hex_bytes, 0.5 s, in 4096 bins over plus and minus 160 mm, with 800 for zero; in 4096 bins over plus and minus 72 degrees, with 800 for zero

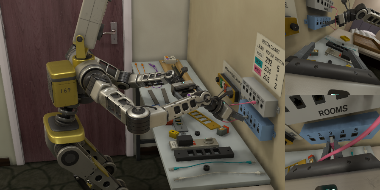R 406 765 1418, 83 51 22, 26 0 -97, 12. L 240 782 1637, 44 15 -88, -89 0 -45, 110. Base. Camera 939, 0 42 91, 100 0 0

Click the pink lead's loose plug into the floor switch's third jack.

7D082F837800800800FFF800800800800800800000800800800
